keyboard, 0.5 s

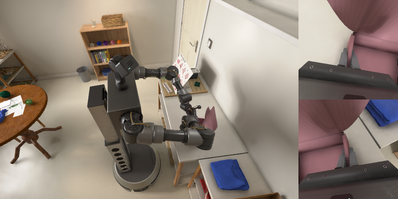R 342 1075 544, 60 79 -10, -17 1 -99, 9. L 380 1076 760, 61 79 -10, -17 1 -99, 9. Base. Camera 1127, -4 72 69, 100 5 0

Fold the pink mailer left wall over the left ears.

R> d11 f4 s5 e5 x8 L> d32 f5 s10 e6 x9
